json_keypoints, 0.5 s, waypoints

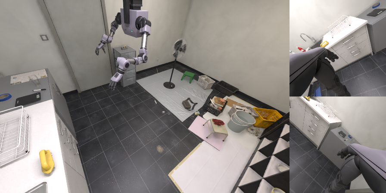R 301 -375 1129, 0 0 -100, 100 0 0, 96, tips 15 -12 123, 26 105 124, 5 106 125, -16 106 122, -40 102 103. L 591 426 1129, 0 0 -100, -100 0 0, 96, tips 15 12 123, 26 -105 124, 5 -106 125, -16 -106 122, -40 -102 103. Base. Camera 1012 1178 1747, -56 -50 -66, -71 70 6
{"right": {"points": [301.2, -374.6, 1248.9, 243.0, -374.6, 1129.0, 359.0, -374.5, 1128.8], "thumb": [15.0, -12.0, 123.1], "index": [25.9, 105.4, 124.4], "middle": [5.0, 106.3, 125.3], "ring": [-16.1, 106.2, 121.7], "little": [-39.7, 102.0, 103.2]}, "left": {"points": [591.0, 425.5, 1249.0, 532.9, 425.5, 1129.1, 648.9, 425.5, 1128.9], "thumb": [15.0, 12.0, 123.1], "index": [25.9, -105.4, 124.4], "middle": [5.0, -106.2, 125.3], "ring": [-16.1, -106.3, 121.7], "little": [-39.7, -102.0, 103.2]}, "base": [0.0, 0.0, 0.000]}

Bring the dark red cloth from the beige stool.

{"right": {"points": [302.6, -375.3, 1249.6, 244.6, -375.4, 1129.5, 360.6, -375.3, 1129.6]}, "left": {"points": [592.5, 424.7, 1249.5, 534.5, 424.7, 1129.5, 650.5, 424.7, 1129.5]}, "base": [-78.6, 28.1, 0.016]}
